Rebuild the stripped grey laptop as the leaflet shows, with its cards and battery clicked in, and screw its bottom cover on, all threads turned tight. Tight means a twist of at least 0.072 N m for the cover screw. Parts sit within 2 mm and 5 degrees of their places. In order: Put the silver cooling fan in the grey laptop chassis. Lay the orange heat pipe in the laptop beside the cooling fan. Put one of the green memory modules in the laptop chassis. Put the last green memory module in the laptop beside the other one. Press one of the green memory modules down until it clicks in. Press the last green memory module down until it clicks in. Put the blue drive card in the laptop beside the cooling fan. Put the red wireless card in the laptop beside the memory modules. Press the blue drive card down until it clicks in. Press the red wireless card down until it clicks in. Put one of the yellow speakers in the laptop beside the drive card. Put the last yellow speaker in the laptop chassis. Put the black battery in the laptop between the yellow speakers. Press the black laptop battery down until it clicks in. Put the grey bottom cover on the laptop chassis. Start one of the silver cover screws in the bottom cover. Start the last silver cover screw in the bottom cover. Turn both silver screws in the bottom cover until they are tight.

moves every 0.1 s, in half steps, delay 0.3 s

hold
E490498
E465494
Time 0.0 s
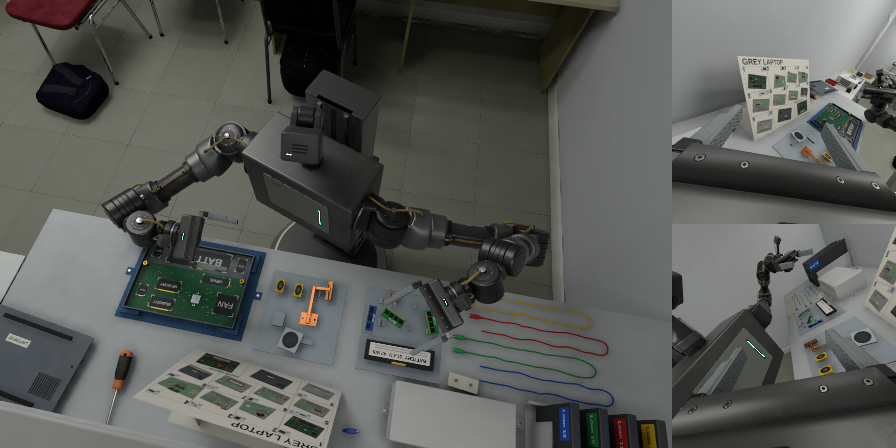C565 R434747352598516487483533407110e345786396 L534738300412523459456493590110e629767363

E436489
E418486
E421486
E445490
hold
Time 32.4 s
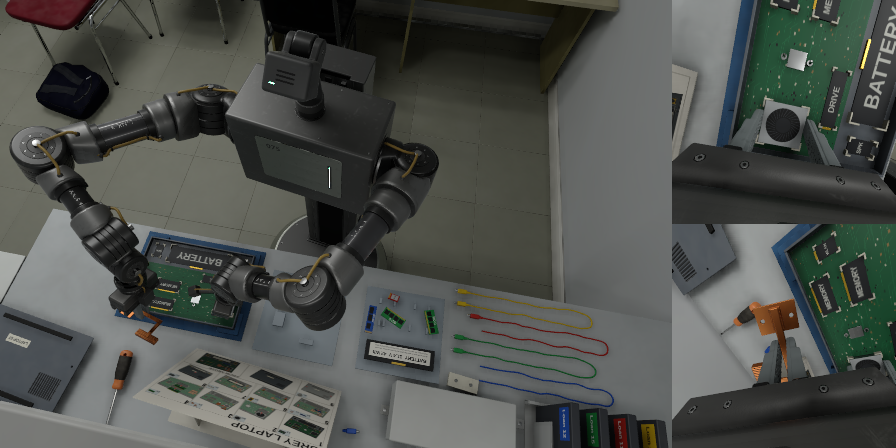C565 R375774315487594470541533585009e345687377 L418803331468595506518500598061e490704307

R519508510504496499500e507494491 L502476499
R539516520510492498500 L508456497
R558524530516490496500 L517440494497500499500
R573530538520486497500 L535434485492498496500e524432496
R581534543522484496500 L555436476490494495500e535430492
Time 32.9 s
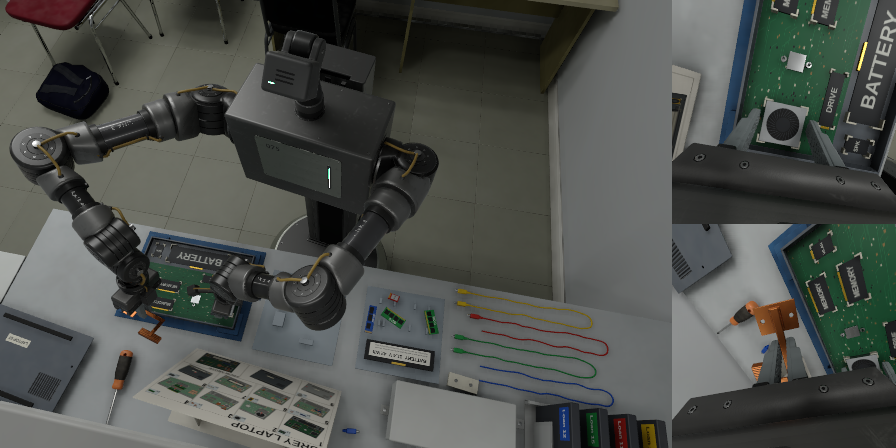C565 R377776317488595471540531586009e345687377 L418800330468595506518500598065e490703307

R582538545522482496500 L575446467487492494500e547434488
R577538543522484496500 L590460461485492495500e556444484
R565540534520486497500 L600474458485492493500e558452483
R551544529518488496500 L603482456485492493500e558458485
R537544521513488495500 L601488455485492493500e558466485
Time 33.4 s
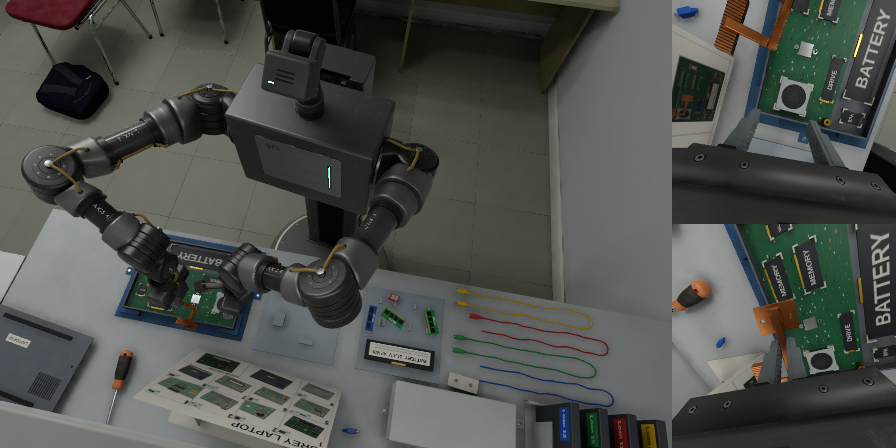C565 R395784326494599487529514595009e353689366 L430785325471596497515508599065e497688305

R525542516511490496500 L600494458487492494500
R517536511509494497500 L593500462490494495500
R511530507506496498500 L587506464492496495500
R507524502 L578510468492496496500
R503516501 L566508472495496498500
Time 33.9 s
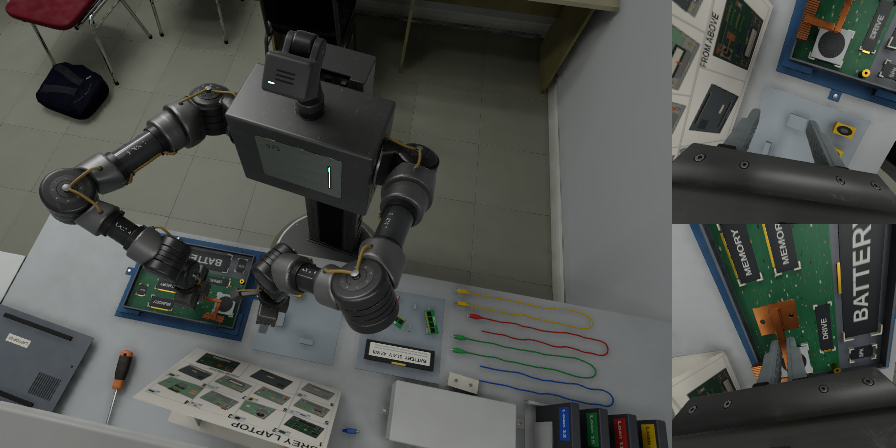C565 R406794332497600500520501598009e360696358 L455782315476596483509519598065e512679301

R501512502 L554508478495498498500
L544506482
L536506487497498497500e524496496
L528504488
L517502494
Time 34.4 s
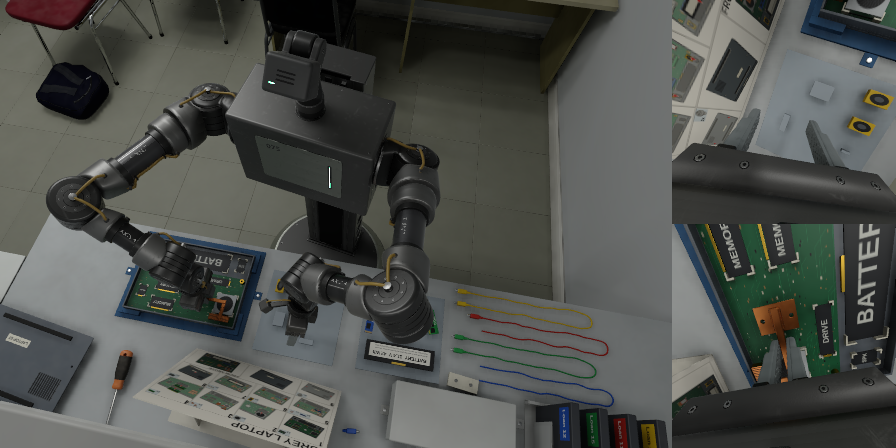C565 R407799333498600501519499598009e361700356 L472784307479595478507524597065e526679297

hold
hold
hold
hold
hold
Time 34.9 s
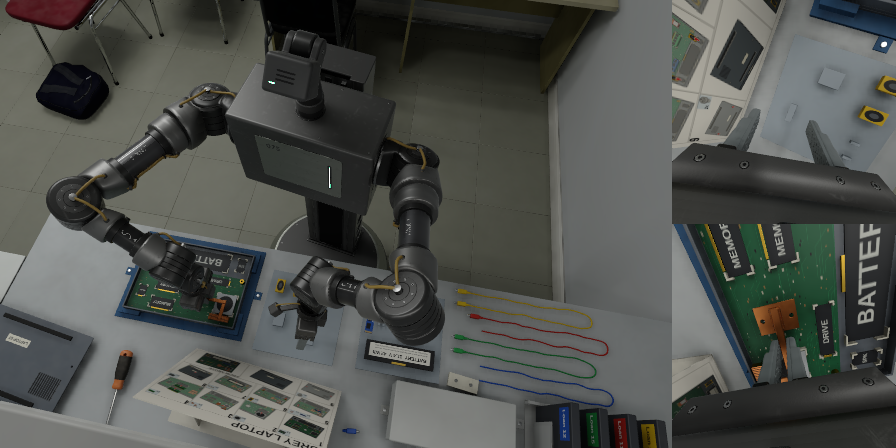C565 R407799333498600501519499598009e361701356 L477785305480595476506525597065e531679296

R499502498
R499506498
R501508497499500498500
R501508497
R501506497
R500506500
R501506502
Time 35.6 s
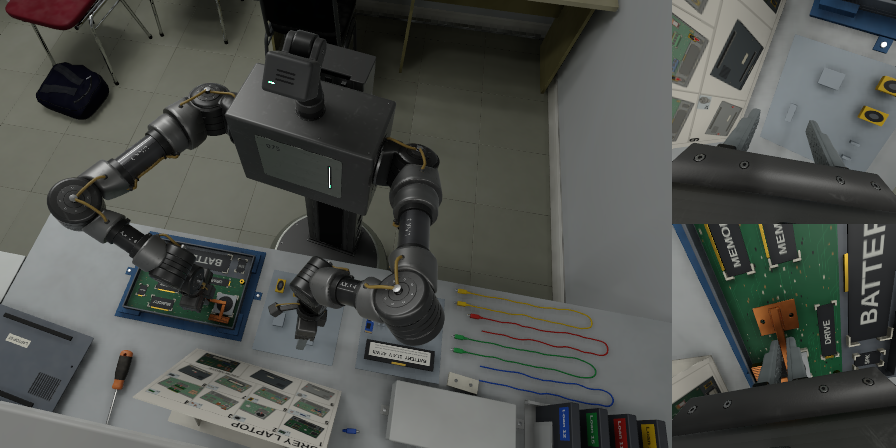C565 R407800332498600501519499598009e361701356 L477785305480595476506525597065e531679296

R501506502
R500506500
R500506500
R500506500
R500506500
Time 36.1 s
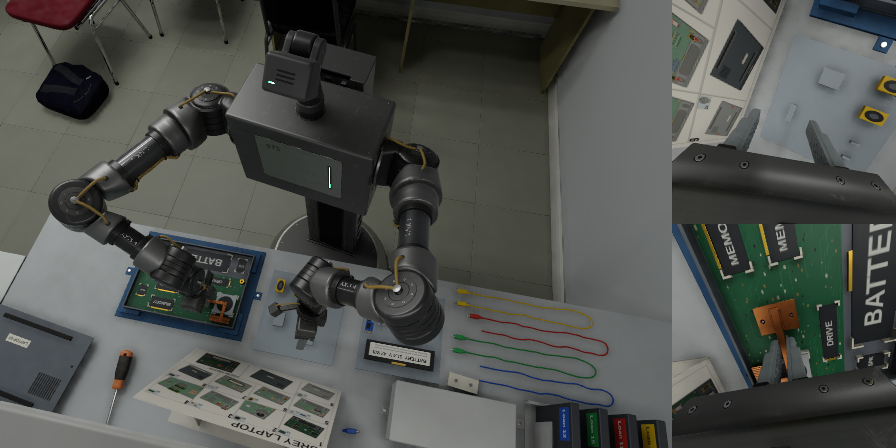C565 R407802332499600501519499598009e361703356 L477785306480595476506525597065e531679296

R500506500
hold
hold
hold
R500500500
hold
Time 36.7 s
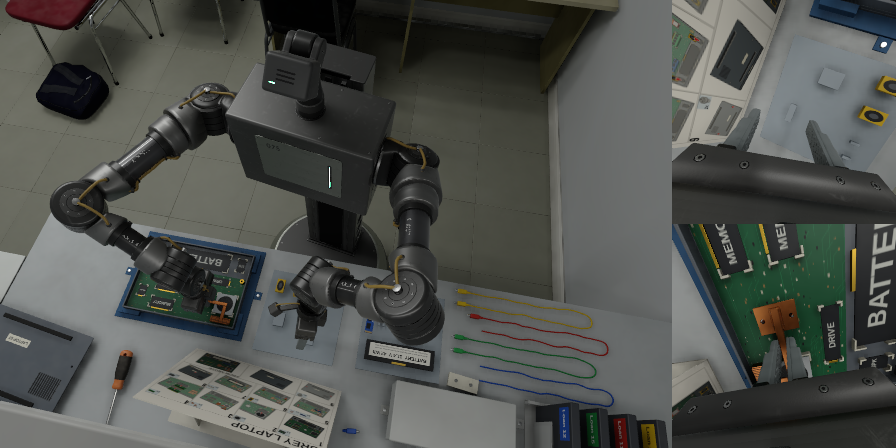C565 R407803332499600501519499598009e361704356 L477785306480595476506525597065e531679296

hold
hold
R500500500500500500507
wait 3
R500494500 L501498497501496502500
R500482500500498500500 L502498495501486504500
R500470500500494500500 L504496492505474507500
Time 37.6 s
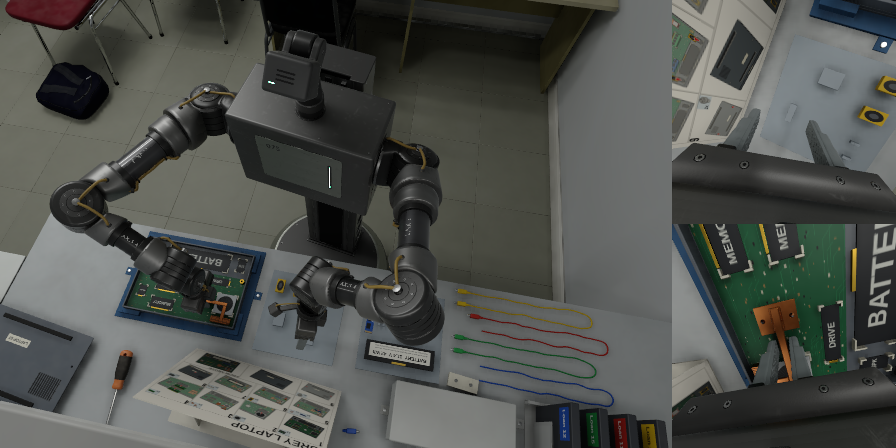C565 R407804332499600501519499598016e361704356 L477785305480595476506525597065e531679296

R502466499496484501500 L505496490505466509500
R504468499494472502500 L506496487508462510500
R503472497494464500500 L508496487508460510500
R503474497492460501500 L508496487508458510500
R503476497492460503500 L506496487507460508500
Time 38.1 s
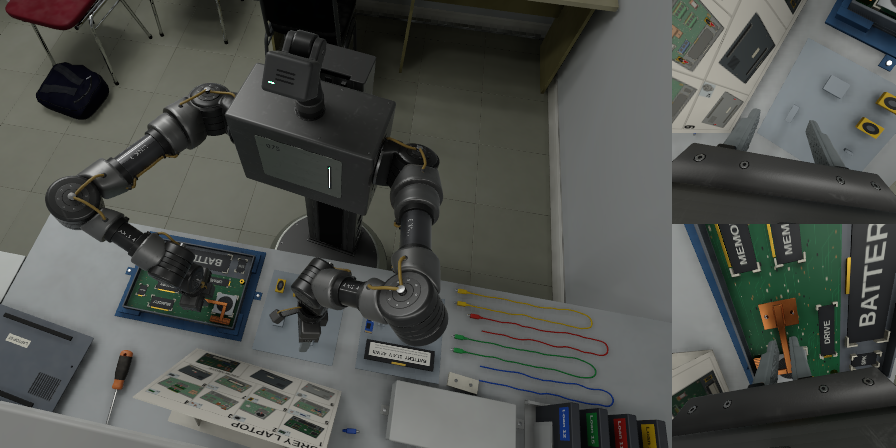C565 R407798332498600499511501599016e361700356 L478784304480595476487522597065e533679296

R506476498492460503500 L506496487507460508500e507494502
R508478497492460503500 L506496487506460511500e509494501
R509478495492458503500 L506496487506460511500
R511478494493458505500 L507496489508462510500
R512480493491460505500e511480496 L507496489508460510500
